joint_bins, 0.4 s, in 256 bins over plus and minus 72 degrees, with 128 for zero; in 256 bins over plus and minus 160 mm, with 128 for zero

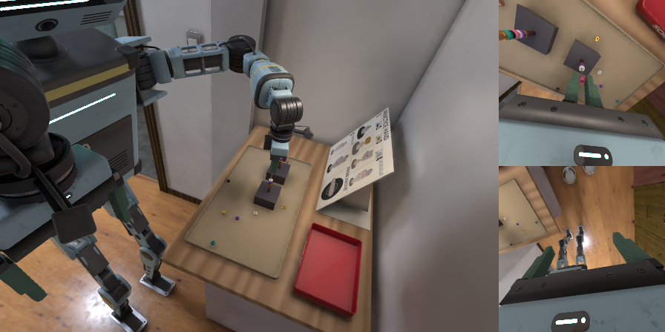R joints 121 42 -74 100 110 -115 64, 416 -221 402, 0 0 -100, 0 -100 0, 110. L joints 115 53 -109 97 97 -81 66, 487 317 165, 0 -1 -100, 40 -92 1, 13. Torso joints 496. Base. Camera 655 -287 710, -29 69 -66, 88 46 9

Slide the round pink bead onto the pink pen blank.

128 128 128 128 128 128 128 255 122 128 127 127 124 133 128 22 128 128 128 128
